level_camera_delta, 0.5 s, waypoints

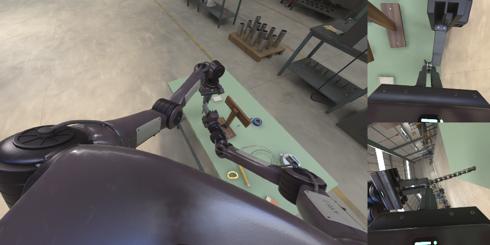R 126 593 460, -26 1 97, -22 97 -7, 0. L 135 587 491, -9 99 -13, -96 -13 -27, 9. Base. Camera 789, 0 86 50, 100 0 0

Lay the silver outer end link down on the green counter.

R493500497499503499501 L495500500499501502491 B500500500
